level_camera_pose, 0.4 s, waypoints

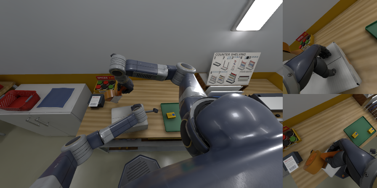R -128 445 403, -55 83 4, 74 47 47, 16, tips 16 33 124, 20 64 124, 4 63 126, -12 52 118, -17 34 92. L -16 663 345, 0 100 0, 19 0 -98, 53, tips 14 -14 124, 21 -82 125, 4 -82 125, -13 -85 122, -27 -83 111. Base. Head -29 51. Camera 781, 0 77 63, 100 0 0
R468611351445583504574547547016t500500500i500500500m500500500r500500500l500500500 L496666336500600500519500402053t500500500i500500500m500500500r500500500l500500500 B500500500 E500500

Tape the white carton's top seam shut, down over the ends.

R450617338452588499579544542001t503542476i500479492m500482493r500498499 L496668336500600500520500402051t502499500i500502500m500499500l499496498
